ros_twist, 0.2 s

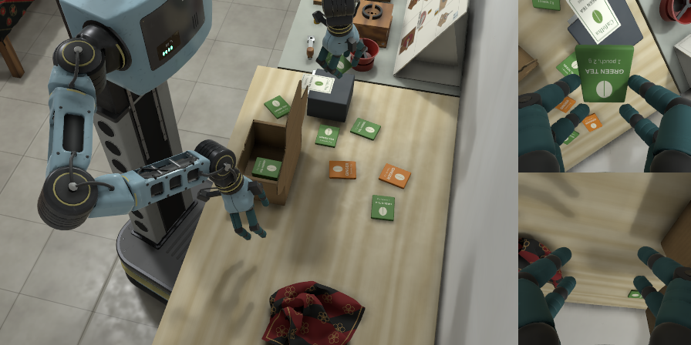R 414 -162 122, 32 14 -94, -48 88 -3, 68, tips 19 -42 131, 19 42 131, -19 42 131, -19 -42 131. L 385 281 223, 2 17 -99, 33 93 17, 48, tips 18 32 131, 19 -32 131, -19 -25 130, -19 25 130. Base. Camera 865 -760 1311, -35 48 -80, 84 55 -4

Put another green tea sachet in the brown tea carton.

right_twist: {linear: {x: 0.229, y: 0.004, z: -0.007}, angular: {x: 0.05, y: -0.01, z: 0.28}}
right_gripper: {position: 0.068}
right_thumb: {thumb_x: 0.000, thumb_y: 0.000, thumb_z: 0.000}
right_index: {index_x: 0.000, index_y: 0.000, index_z: 0.000}
right_middle: {middle_x: 0.000, middle_y: 0.000, middle_z: 0.000}
right_ring: {ring_x: 0.000, ring_y: 0.000, ring_z: 0.000}
left_twist: {linear: {x: -0.149, y: -0.171, z: 0.050}, angular: {x: 0.09, y: -0.05, z: 0.22}}
left_gripper: {position: 0.033}
left_thumb: {thumb_x: 0.000, thumb_y: 0.000, thumb_z: 0.000}
left_index: {index_x: 0.000, index_y: 0.000, index_z: 0.000}
left_middle: {middle_x: 0.000, middle_y: 0.000, middle_z: 0.000}
left_ring: {ring_x: 0.000, ring_y: 0.000, ring_z: 0.000}
cmd_vel: {linear: {x: 0.000, y: 0.000}, angular: {z: 0.00}}
